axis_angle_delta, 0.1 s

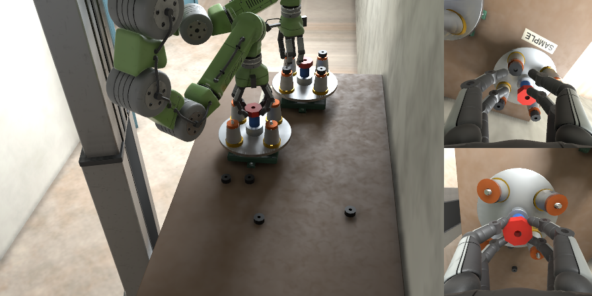R 303 48 145, 0 0 -100, 100 -1 0, 31, tips 19 -23 146, 18 24 146, -18 23 146, -18 -25 146. L 450 263 178, 0 0 -100, -14 99 0, 33, tips 19 24 146, 18 -25 146, -18 -25 147, -18 24 146. Base. Camera 200 -1133 960, 0 78 -63, 99 -7 -8

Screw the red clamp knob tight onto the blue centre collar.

right position: 0.0 0.0 0.1; rotation: -0.09 0.03 1.00 0.4; gripper: 1.6; thumb: 0.0 0.5 -0.1; index: 0.0 -0.8 -0.2; middle: 0.0 -0.7 -0.2; ring: 0.0 0.7 -0.2
left position: 0.0 0.0 0.0; rotation: 0.54 -0.84 0.08 0.1; gripper: 3.3; thumb: 0.0 0.0 0.0; index: 0.0 0.0 0.0; middle: 0.0 0.0 0.0; ring: 0.0 0.0 0.0
base: 0.0 0.0 0.0
